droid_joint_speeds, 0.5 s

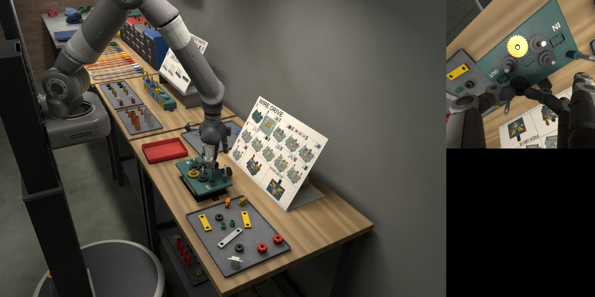R joints 34 35 6 115 -15 34 -84, 484 -233 128, 1 1 -100, 63 78 1, 15, tips 0 -21 158, 30 108 171, 0 17 160, -30 96 176. Torso joints 868. Base. Camera -6 -1231 863, 40 75 -52, 89 -47 1

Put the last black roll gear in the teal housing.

[-0.05, 0.20, -0.06, -0.03, 0.07, -0.20, 0.04, 1.00, 0.000, 0.000, 0.000, 0.000, 0.000, 0.000, 0.000, 0.000, 0.000, 0.000, 0.000, 0.000, 0.000, 0.000, 0.000, 0.000]
